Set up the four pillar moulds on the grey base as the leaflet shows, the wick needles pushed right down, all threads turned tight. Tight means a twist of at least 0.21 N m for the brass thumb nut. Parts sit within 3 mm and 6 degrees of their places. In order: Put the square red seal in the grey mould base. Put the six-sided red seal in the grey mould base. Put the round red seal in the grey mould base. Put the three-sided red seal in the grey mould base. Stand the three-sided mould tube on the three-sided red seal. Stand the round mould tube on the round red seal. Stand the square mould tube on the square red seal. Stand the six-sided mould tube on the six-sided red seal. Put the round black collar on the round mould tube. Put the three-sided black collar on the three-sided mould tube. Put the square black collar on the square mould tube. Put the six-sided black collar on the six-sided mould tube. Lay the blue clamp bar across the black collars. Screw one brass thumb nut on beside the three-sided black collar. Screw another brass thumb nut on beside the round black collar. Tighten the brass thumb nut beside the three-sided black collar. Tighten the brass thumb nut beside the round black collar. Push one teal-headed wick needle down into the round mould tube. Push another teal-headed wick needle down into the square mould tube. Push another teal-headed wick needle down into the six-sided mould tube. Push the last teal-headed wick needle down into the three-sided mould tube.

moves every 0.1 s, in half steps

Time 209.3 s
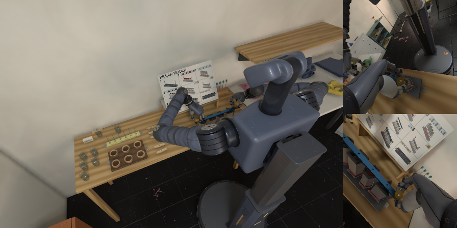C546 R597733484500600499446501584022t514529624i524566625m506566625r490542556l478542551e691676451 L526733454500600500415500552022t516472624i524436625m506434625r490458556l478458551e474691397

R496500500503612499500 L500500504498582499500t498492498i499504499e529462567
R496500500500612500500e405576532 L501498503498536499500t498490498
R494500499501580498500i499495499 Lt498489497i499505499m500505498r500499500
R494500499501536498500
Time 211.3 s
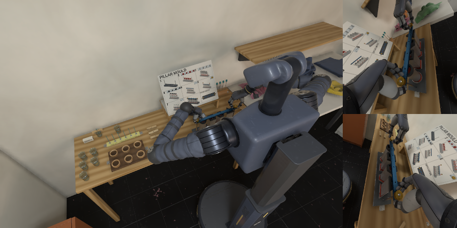C546 R597733484501600500400501507027t514526624i524568625m506568625r490543556l478542551e692667453 L527733454500600500451500413027t516474624i524432625m506432625r490458558l478459552e468700371

R499500502500420500500 L502500501499404502500e548554493
R497500501499410502500 L501502503499400502500
R500500500499404502500 L501502503499396502500
R500498500500398500500r500499502l500499502 L501500503499390502500
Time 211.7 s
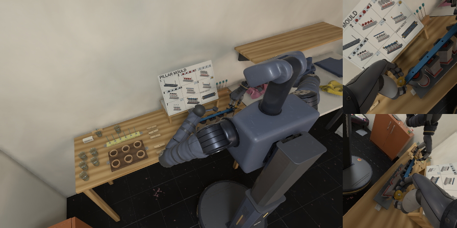C546 R597733484500600500417500444028t514525624i524568625m506568625r490543556l478542551e683671460 L526733455501600500524500403027t516474624i524431625m506432625r490458558l478459553e481712372

R499498502500396500500t501500500r501497503l500498504 L502500501499408502500
R499500502498396499500r500498506l500499503 L503502499499452502500
R497500501499414497500
R496500498501454498500m500501500l501500502
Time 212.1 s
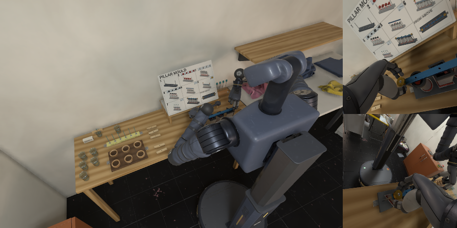C546 R596733484500600500470500404028t514525624i524568625m506568625r490540562l478540555e667674469 L527733455500600500553500415027t516474624i524431625m506432625r490458558l478459553e492718377

R501500498r500500502
Rr500500502l500500502
Rr500500502l500500502
Rr500500502 Lr500500501l501500501
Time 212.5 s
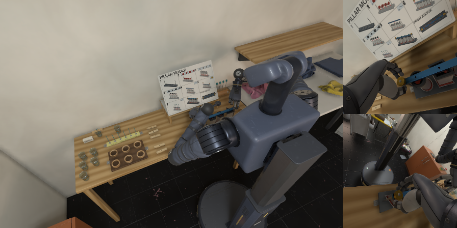C546 R597733484500600500472500404028t515525624i524568625m506569625r490540564l478540557e666674469 L527733455500600500553500415027t516474624i524431625m506432625r490458558l478459553e492718378

Rt500503500i500497500m500497500r500500502l501499503 Lt499498500i500503500m501500500r500502508l501502507
Rt501504500i500499500m500499500l501499502 Lt499495499i499503499m500503499r500502507l501502506
R500500500500506500500t501513497i499494499m500494498r500500499l501500500 L501500498500506500500t500484496i499508498m500508497r500501503l501501503
R500500500500544500500t502521493i499490497m500491496r500500497l500500497e537494485 L500500500500542500500t502474491i498512496m499513495r500500497l501499498
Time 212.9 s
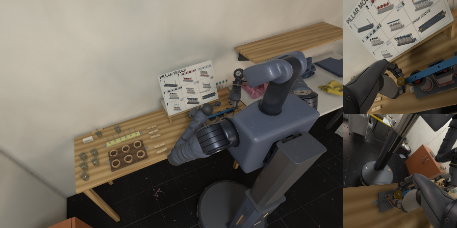C546 R597733484500600500467500406023t515529624i524567625m506566625r490540565l479539559e666674469 L527733455500600500548500412022t516471624i524435624m506433625r490460564l479461558e492718377

R501500498500586500500l501500497 L498500499500586500500t502474490i498512496m499514494r500500497
R500500496500606500500t502518494i499489497m500491497r500500497l501500497 L497498496500608500500t502475491i499510497m499513496r500500497l501499498
R499500497502610501500r500500497l501501498 L497498496501612498500t500476491m500511496r500500497l500500498
R499500497502606501500t504518495i498491498l500500498e576474454 L496498498501610498500t499479493i499509498l500500498
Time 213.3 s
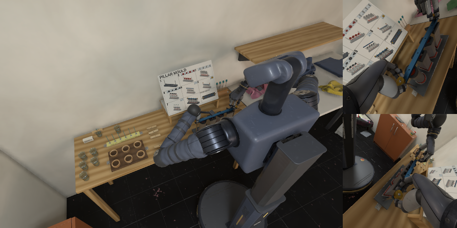C546 R597733484501600500410501456021t513530624i524565625m507566624r490540561l479540555e682672461 L527733454499600499472499404019t518469623i524436624m505434625r490460560l479460555e474707370

R499498497502600501500t504517495i498492498m499493498r500500497l500500498 L496500500501604498500t498482494i499507498m501509497r500499497l500500498
R499500497499590502500t504516495i498493498m499494498l500500498 L497500501499602497500t498485495i499506498m501508497r500499497l500499498
R499500497499580502500t504514496i499494498r500501497l500501498 L497500501499602497500t497487496i499505499m500507498l500499498
R498500499500574500500t504513497m500495499l500501498 L496500503501606498500t497489497i499503499m500506498r500499498l500499498
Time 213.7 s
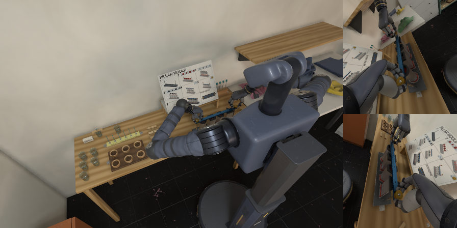C546 R597733484501600500402501519021t514529624i524565625m506566624r490541558l479540553e692668453 L526733454499600499414499450020t517470624i524436625m506434625r490459557l478459552e466696375

R496500498500574500500t504512497i499495499r500501498 L496500503501610498500t497490497
R497500496500576500500m500496499r500501498l500501499e503528486 L496500503500612500500r500499499l500499499
R496502498500580500500t504512497l500501499 L498500504500612500500r500499499
R496502498500590500500t504510497r500501499 L498500504500612500500t497488497i499505499m500507498
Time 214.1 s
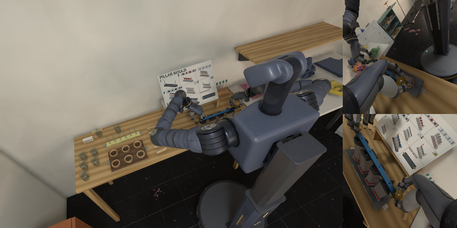C546 R597733483500600499429501570022t514529624i524566625m506566625r490542556l478542551e693672451 L526733454500600500404500529021t517470624i524435625m506434625r490458556l478458551e471692392

R496500500501602498500t504510498r499502499 L501500503498614499500t496486496i499506499
R496500500501610498500t504509498i499496499m500496499 L501500503498590499500m500508498e534462574
R496500500501614498500e408576534 L501498503498546499500
R496500500501590498500m500497499 Lt496487496i499505499m500507498
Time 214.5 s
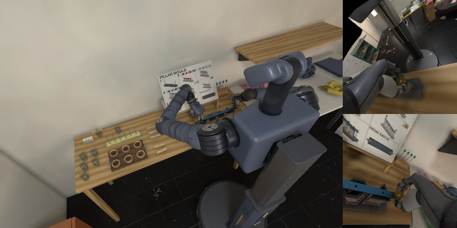C546 R596733483499600500500500600022t514529624i523565625m506566625r489543556l478542551e680686455 L526733455500600500431501572021t517470624i524436625m506434625r490457556l478458551e478686406

R496500500501546498500 Lt496489497i499504499
R498500499 L502500501t496490497m500506497
Lt497491498i499503499m500505498
Lt497492498
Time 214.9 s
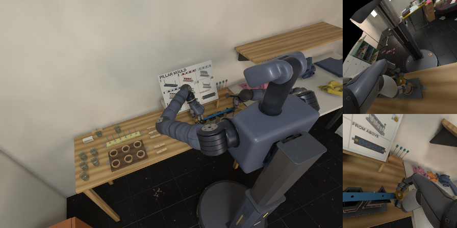C546 R596733483499600500511500599022t514529624i523566625m506566625r489543556l478542551e675690456 L526733455500600499431501573021t516471624i524435625m506433625r490457556l478458551e478686406

Rt502504499i500498499m500498499 Lt498496499i499501499m500503499
Rt499500500i500499500m500500501 Lt500499500i500501500m500501500
R499500502501478498500t500498500i500501500m500502500 L502500501502476501500t500501500i500499500m500499500
R500500500499434497500t500498500i500502500m500502500e557452489 L502500501501430503500t500502500i500498500m500498500
R501500498499404497500 L501500498500398500500
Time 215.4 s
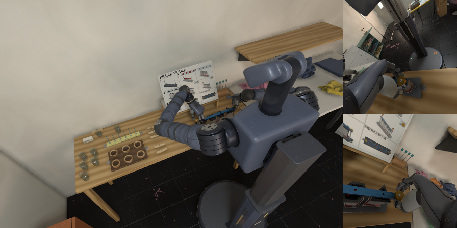C546 R596733484500600500489500599026t514527624i523567625m506568625r489543556l478542551e680686456 L526733455499600500416499554025t516472624i524433625m506432625r490457556l478458551e475688401

R503500499500396500500i500501500 L502500496500388500500
R503500499499400502500m500499500 L501500498500392500500
R504500502499408502500t500499500m500499500r500498502l500499502e539438491 L501500498501400498500m500501500r500500501l500500501e463504420
R504500502500416500500r500499504l500499503 L501500498501404498500
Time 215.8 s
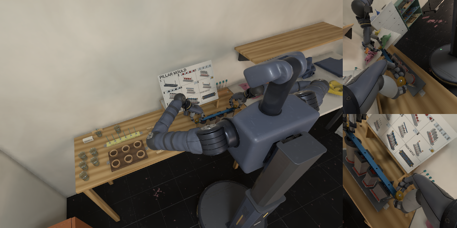C546 R596733483501600500425500566027t514526624i523568625m506568625r489543556l478542551e693672452 L526733455499600500403499478027t516473624i524433625m506431625r490457556l478458551e466691383

R503500504500422500500 L503500499500406500500e495528436
R503500504499428502500r500500503l500500502 L504500500500406500500r500501502l500501501e528566442
R503500504499430502500 L503500499501404498500e547580448
R501500503500428500500l501500501 L500500500500404500500t499500500
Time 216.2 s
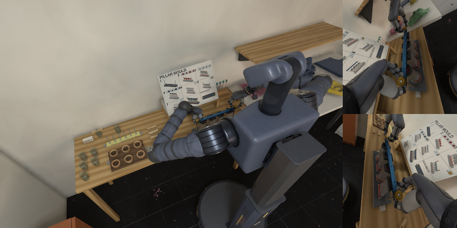C546 R597733484500600500402500517028t514525624i523568625m506568625r490542560l478541554e693667453 L526733454500600500441500420026t516474624i524433625m506432625r490458558l478459552e469701371

R500500500500420500500r500500502l501500502 L500502500499404502500
R499500502500412500500t501500500i500501500m501500500 L501502503499400502500
R499500502498406499500r500500502 L501502503500396500500
R500500500498400499500r500500502l500500501 L501500503499392502500l501500501
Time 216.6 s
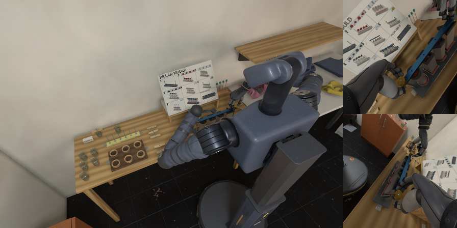C546 R597733484501600500410501455028t515525624i523568625m506568625r490542562l478541556e684670460 L526733455501600500510500401027t515474624i524433625m506432625r490458558l478459553e482713371

R500500500500396500500 L502500501497402501500t501500500
R499500502500394500500l500499501e414506548 L503502499497442501500
R497500501500406500500r500499501 L503502499
R497498501501446498500l500500501 Lr500500502l500501501
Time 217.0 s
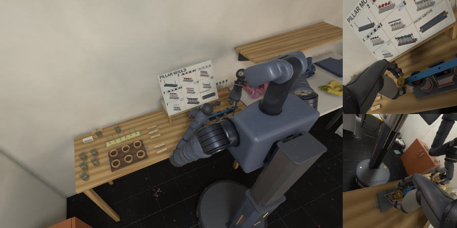C546 R597733484499600500465500406028t515525624i523569625m507568625r490541564l478540557e668672469 L527733455501600500553500415027t516474624i524433625m506432625r490458559l478459553e494719376

Rr500499501l501500501 L499500497499500502500r500501503l500501502
Rr500499501 Lt499500500
R503502499500500500500 Ll500500502
Rr500500501l500499501 Lr500500502
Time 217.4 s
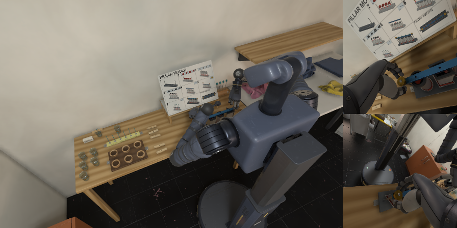C546 R597733484500600500472500404028t515525624i523569625m507568625r490540565l479540558e666672470 L527733455500600500554500416027t515475624i524433625m506432625r490459561l478460556e494719377

hold
hold
R500498500500502500500t500501500i500499500m500498500l501500501 Lt500498500m500502500r500500503l501501503
R502500501500510500500t500503500 L502500501500508500500t500497499
